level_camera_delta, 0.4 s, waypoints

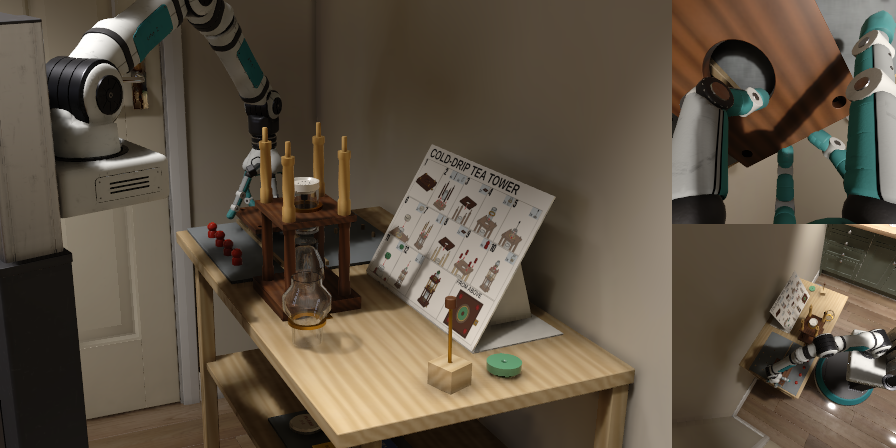R -170 666 2153, 0 100 1, -39 -1 92, 53, tips 0 -36 146, 97 -32 142, 19 28 145, -19 29 145, -98 -31 141. Base. Camera 715, 0 31 95, 100 0 0

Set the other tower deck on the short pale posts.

R499412500500500500485t500522491i503499497m495484494r505484494l506502503
